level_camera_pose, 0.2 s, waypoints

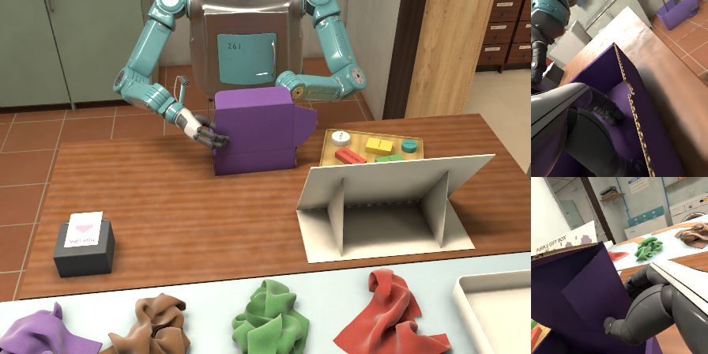R -116 896 1273, 90 42 7, 9 -3 -100, 20, tips 15 32 122, 21 66 124, 4 68 124. L -33 1009 1376, -1 100 -1, 92 1 38, 65, tips 15 -6 124, 21 -87 125, 4 -85 125. Base. Camera 1866, 0 63 77, 100 0 0
R471724568590542507509497400020t500500500i500500500m500500500 L492752594499600499592501538065t500500500i500500500m500500500 B500500500

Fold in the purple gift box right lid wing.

R473724568590542507509497400011t501505499i500494499m500496500 L492756594500600500592500538063t500498500i500501500m500499500
